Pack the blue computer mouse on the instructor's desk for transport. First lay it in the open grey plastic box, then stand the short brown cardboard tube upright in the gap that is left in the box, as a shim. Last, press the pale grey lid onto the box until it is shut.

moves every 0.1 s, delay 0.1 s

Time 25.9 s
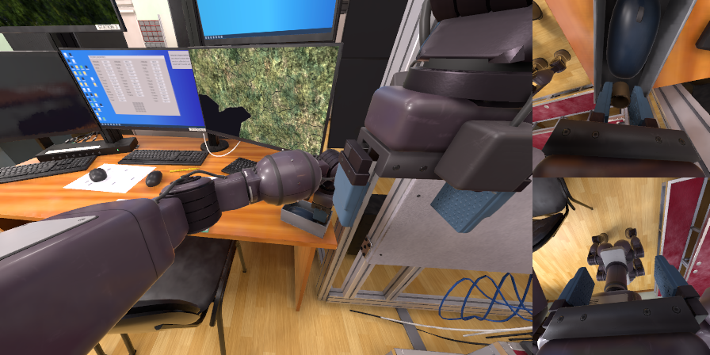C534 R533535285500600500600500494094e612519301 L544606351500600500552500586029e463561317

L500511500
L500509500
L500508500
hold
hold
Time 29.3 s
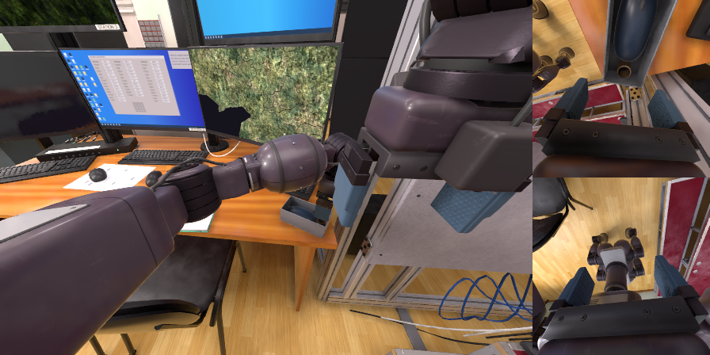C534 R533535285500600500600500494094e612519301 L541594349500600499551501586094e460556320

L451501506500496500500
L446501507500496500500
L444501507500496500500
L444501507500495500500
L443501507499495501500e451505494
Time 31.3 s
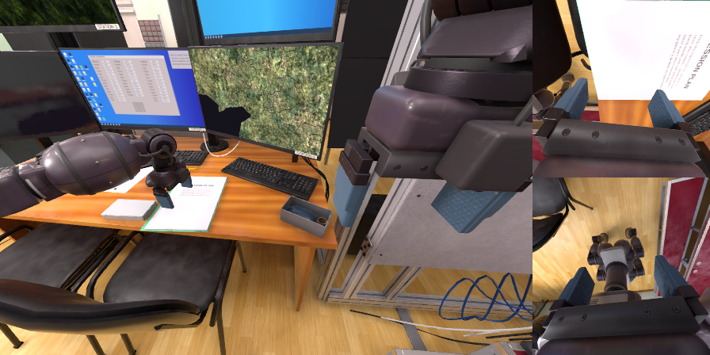C534 R533534285500600500600500494094e612519301 L422596364500600500519500598094e372549293

L444503507500495501500
L445505507500495500500
L448512507500496500500
L454518506501496500500
L465520504501496501500
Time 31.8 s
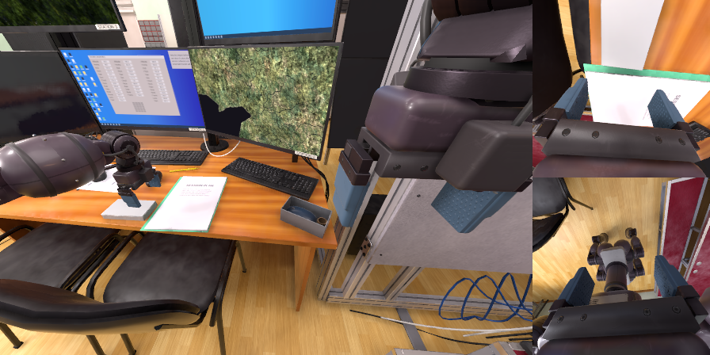C534 R533535285500600500600500494094e612519301 L394601368500600500510500599094e366547286

L477516503
L490509501500499500500
L497503500
hold
hold
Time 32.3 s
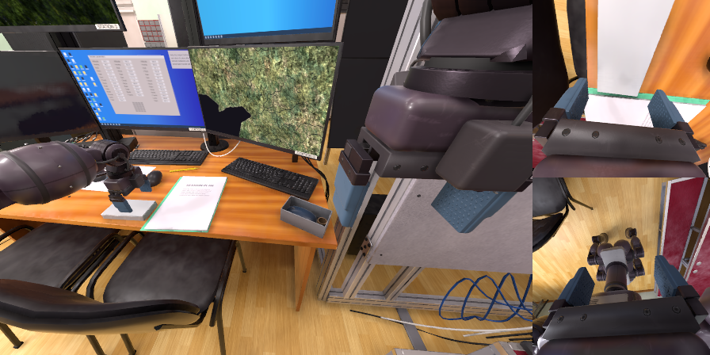C534 R532534285500600500600500494094e612519301 L388605368500600500508500600094e365548285

hold
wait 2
L492504500
L483508501
L476512501500499501500
L476515501
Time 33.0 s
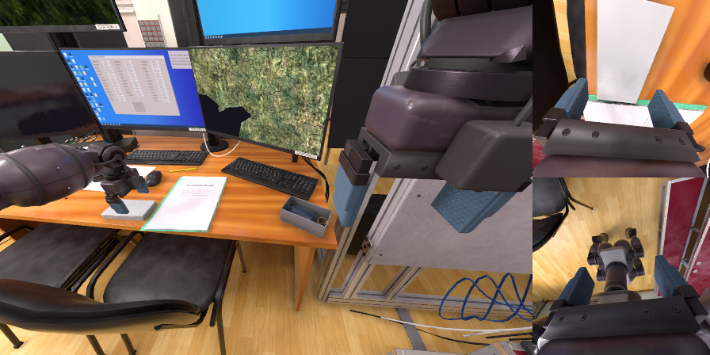C534 R533534285500600500600500494094e612519301 L382608368500600500507500600094e365549284

L483516500
L491516500
L496516500
L499515500
L500509500
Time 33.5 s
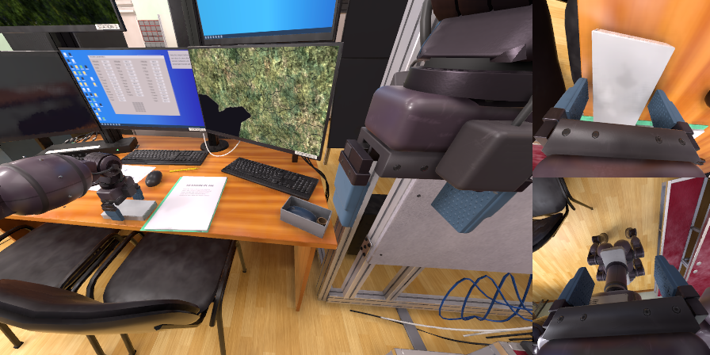C534 R532534285500600500600500494094e612519301 L377617368499600500507500600094e366552284

hold
hold
hold
hold
L500500500499500500460
L500500500499500500460
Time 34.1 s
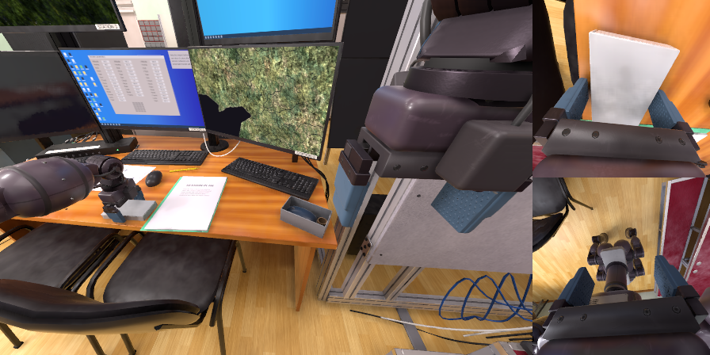C534 R533534285500600500600500494094e612519301 L377618368499600500507500600094e366553284

L500500500500500500460
hold
L500500500500500500460
L500500500500500500460
L500500500500500500490
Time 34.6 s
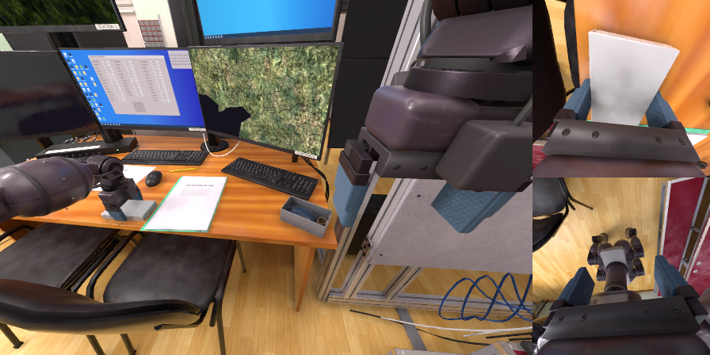C534 R533534285500600500600500494094e612519301 L376618368499600500507500600080e366553284

L500500500500500500490
L500500500500500500490
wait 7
L500489500
L501476500
L502461500
L507455499
L522460499500502499500
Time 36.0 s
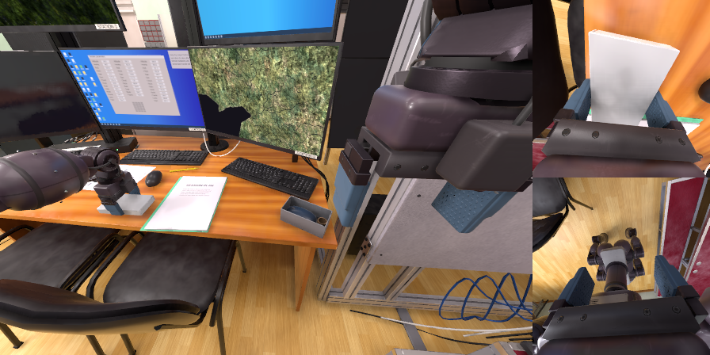C534 R533534285500600500600500494094e612519301 L377608368499600500507500600079e364548283

L539473498500504499500
L549486497499505500500
L553495497499505500500
L555500496500505500500
L555500496500505500500
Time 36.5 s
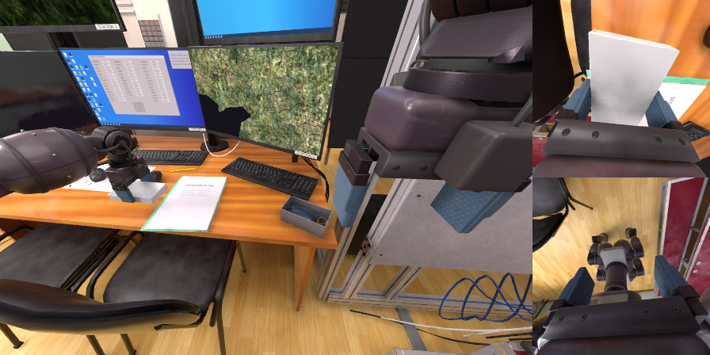C534 R532535285500600499600500494094e612519301 L397595367499600500513500599079e366545286

L555500496500505499500
L555500497500505499500
L555500497500505500500
L555500496500506500500
L555500496500506499500
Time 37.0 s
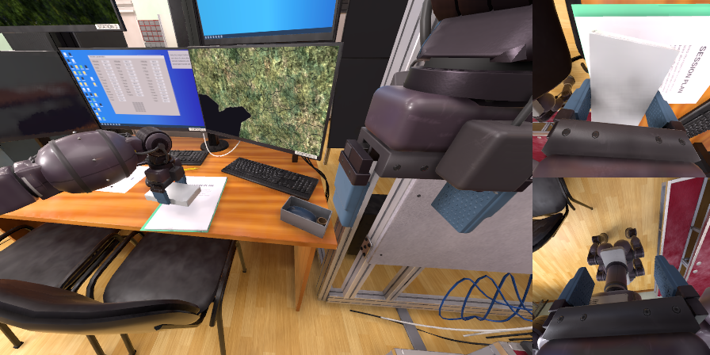C534 R533534285500600500600500494094e612519301 L430595365499600500524500597079e377551298

L555500496500505499500
L555500496500505500500
L555499497500505500500
L555499496500505499500
L554500496500505499500
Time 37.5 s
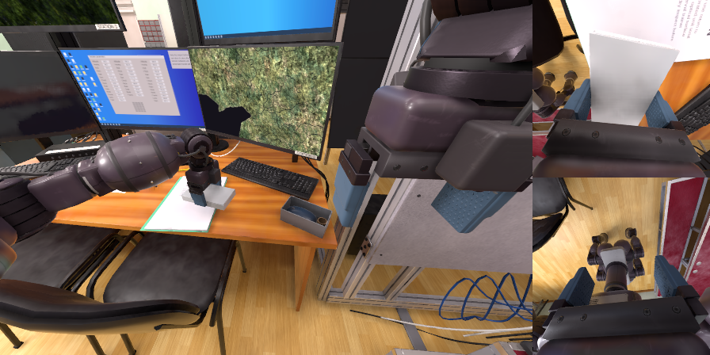C534 R533534285500600500600500494094e612519301 L459595363500600500533500594079e394556309

L554500496500505500500
L555500497500505500500
L555500496500506500500e544507515
L554500496500506500500
L555499496500505499500
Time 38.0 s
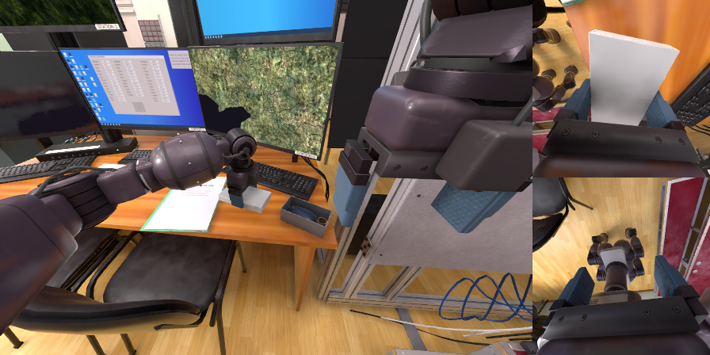C534 R532534285500600500600500494094e612519301 L486595361500600500542500591079e412558316

L555499497501505499500
L555500496501505500500
L554502496500505500500
L552506496500504499500
L548509497
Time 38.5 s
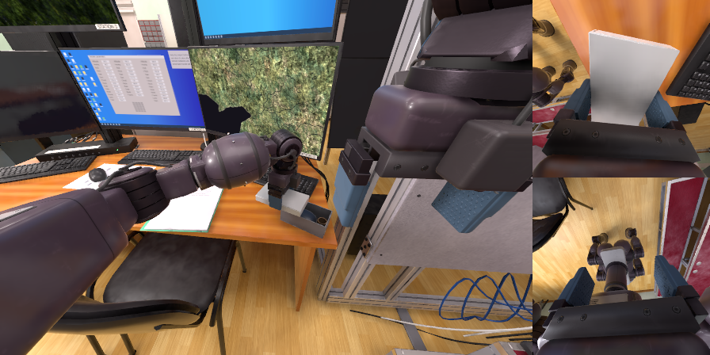C534 R532534284500600500600500494094e612519301 L518596359500600500551500586079e443558321

L537509498501501500500
L525507499
L511504499
hold
L500500500
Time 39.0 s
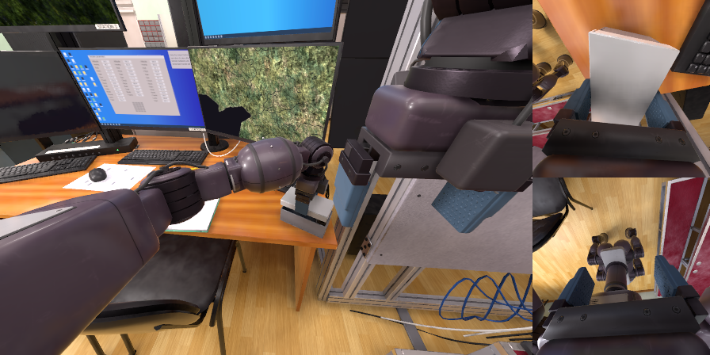C534 R533534284500600500600500494094e612519301 L533599358500600500552500585079e454557320

L500500500
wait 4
L500501500
L500503500
L500505499499500500500
L500506499
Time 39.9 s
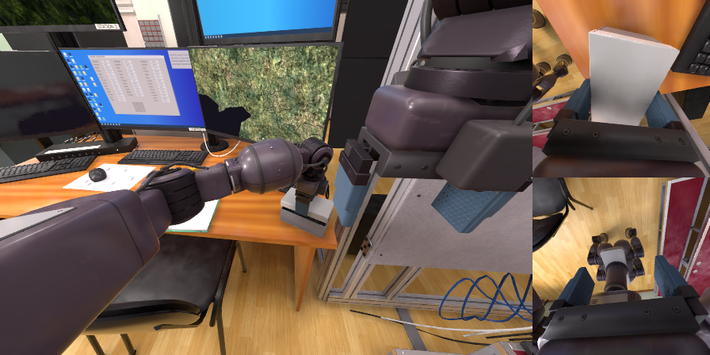C534 R533534284500600500600500494094e612519301 L533600358501600500552500585079e454558320

L500506500
L500506500
L500505500
L500505499
L500506500
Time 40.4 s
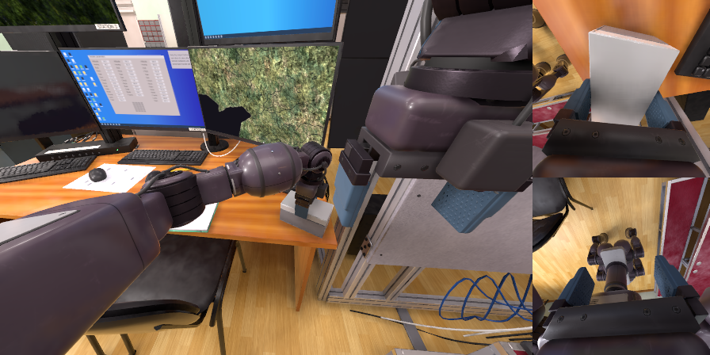C534 R533534285500600500600500494094e612519301 L533603358500600500552500585079e454559320

L500508500
L500510500
L500512500
L500514500
L500516500
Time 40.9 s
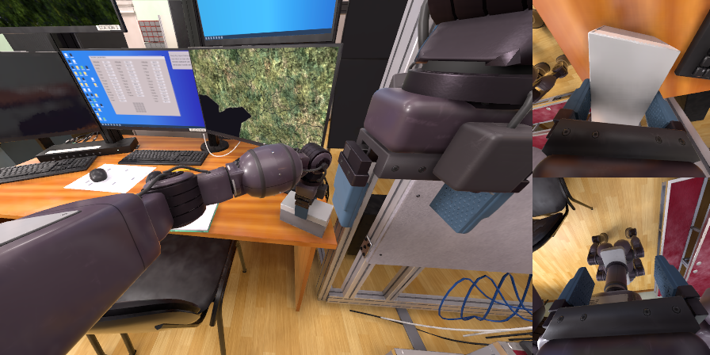C534 R533535285500600500600500494094e612519301 L533604359500600500552500585080e455560320

L500518500
R501501502 L500502501
hold
L500496501
hold
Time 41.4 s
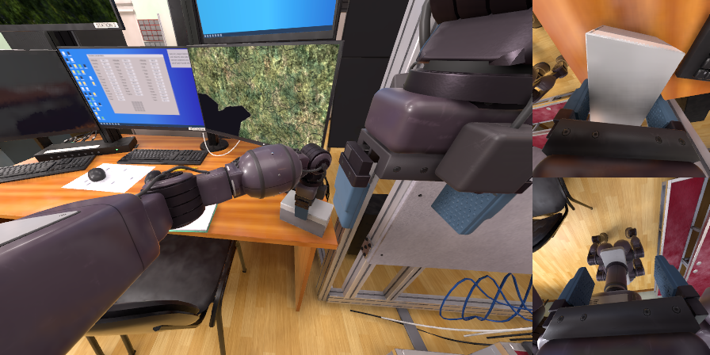C534 R533534284500600499600500494094e612519301 L533604358500600499552500585080e454559319

hold
hold
L500501500500500500514
L500499499
hold
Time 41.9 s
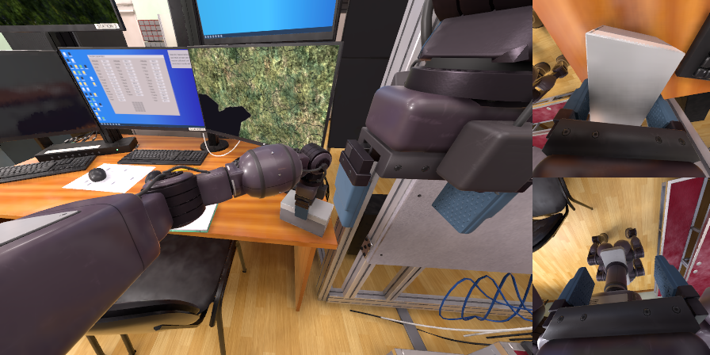C534 R533534284500600500600500494094e612519301 L533604358501600500552500585080e454559320

hold
hold
L500494500
L500482499
L498469497
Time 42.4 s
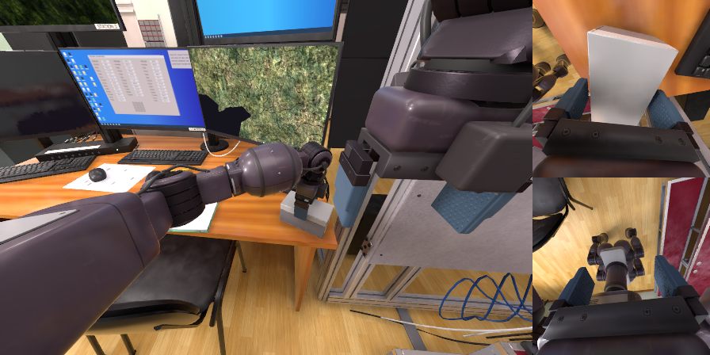C534 R533535284500600500600500494094e612519301 L533602358501600500552500585094e454559320

L495460494
L489458487
L482463476e474482506
L477470470e467479506
L476474470e467474505
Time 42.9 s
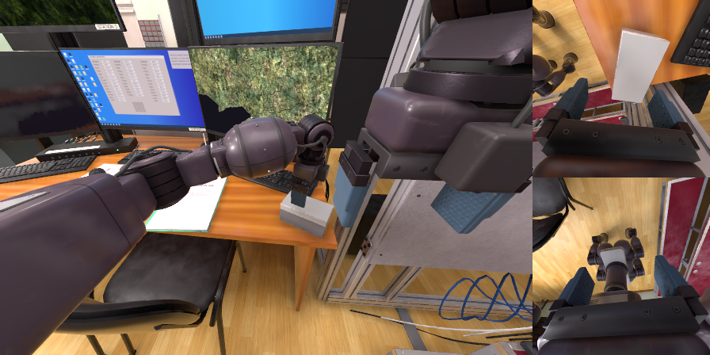C534 R533535285500600500600500494094e612519301 L526580349501600501552499585094e443548324

L480482474e474482503
L486487482
L492494490
hold
R500500500
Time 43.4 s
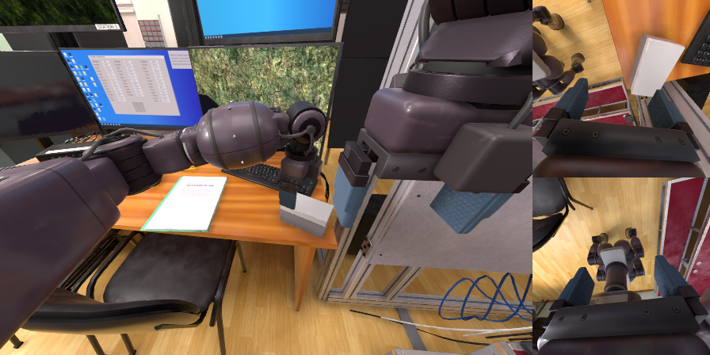C534 R533535285500600500600500494094e612519301 L519574340501600500552500585094e434543324

hold
hold
hold
hold
hold
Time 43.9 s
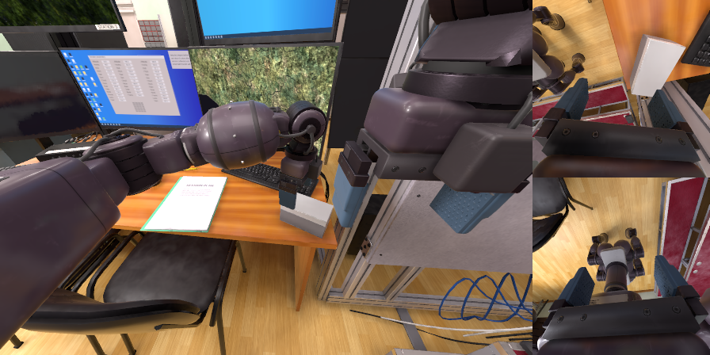C534 R533535285500600500600500494094e612519301 L519574340500600500552500585094e435543324

hold
hold
hold
hold
hold
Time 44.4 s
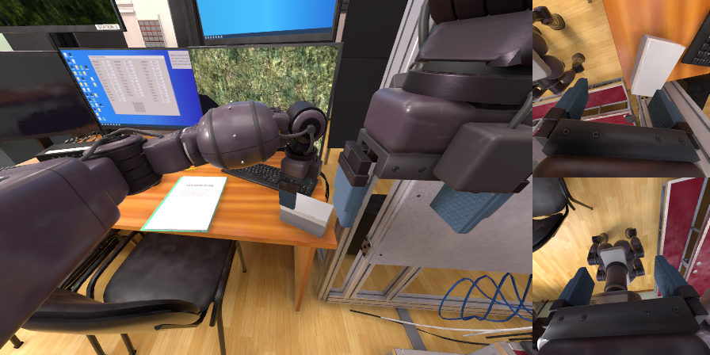C534 R533535285500600500600500494094e612519301 L519574340500600500552500585094e435543324

done
